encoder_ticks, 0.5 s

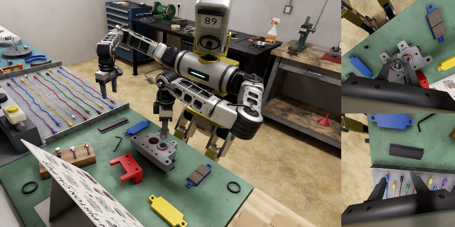R joints 132 67 -123 114 -74 90 -65, 380 -310 148, 0 0 -100, 96 30 0, 64. L joints 93 25 -79 108 96 -101 38, 376 51 136, -1 0 -100, 72 70 0, 37. Torso joints 359. Base. Camera 884 500 664, -64 -53 -56, -67 74 6
3545,2813,654,3347,1209,3073,1312,64,3103,2331,1146,3277,3145,904,2484,37,359,0,0,2048

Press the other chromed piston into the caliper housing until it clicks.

3545,2814,654,3347,1209,3073,1311,64,3084,2256,1121,3175,3098,927,2451,27,360,0,0,2048
